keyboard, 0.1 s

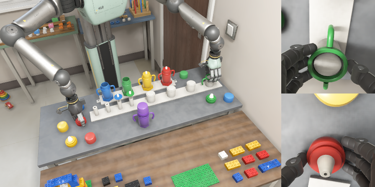R -408 912 793, 0 100 0, -55 0 83, 55, tips 0 -40 146, 23 29 147, 0 33 147, -23 29 147. L 365 860 1044, 0 100 0, -29 -1 96, 53, tips 0 36 144, 23 -25 146, 0 -35 147, -23 -28 146. Base. Camera 933, -5 68 73, 100 7 0

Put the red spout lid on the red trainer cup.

R> x18 thumb 0 19 -8 index 0 -9 -3 middle 0 -11 -3 ring 0 -9 -3 L> x14
